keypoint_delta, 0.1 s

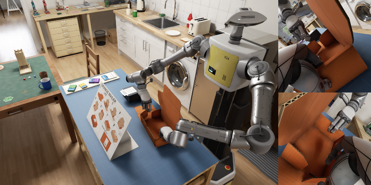R 43 900 1037, -5 100 -2, 36 0 -93, 27, tips 15 21 122, 17 80 123, 7 47 80, -11 44 71. L 150 942 801, -12 97 22, 32 24 -92, 3, tips 17 -43 133, 25 -63 135, 6 -63 134, -11 -47 60. Base. Camera 992, -1 59 81, 100 1 0

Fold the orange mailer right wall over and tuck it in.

R495521499505500488496500512t501512498i502489497m500500497r500500498 L498513500507499505510502497t504464480i498518492m499516491r500501501 B500500500
